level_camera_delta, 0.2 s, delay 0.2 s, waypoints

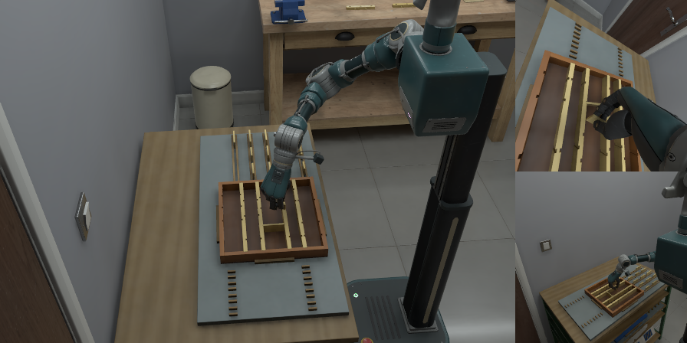R 43 1219 1240, 1 97 23, -40 21 -89, 1, tips 15 39 124, 24 54 125, 6 55 125, -10 43 56, -22 42 51. Base. Camera 2147, -1 66 75, 100 2 0

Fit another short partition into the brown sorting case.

R540505415507467501499t502516494i498491497m500492497r500500500l500500500 B500500500
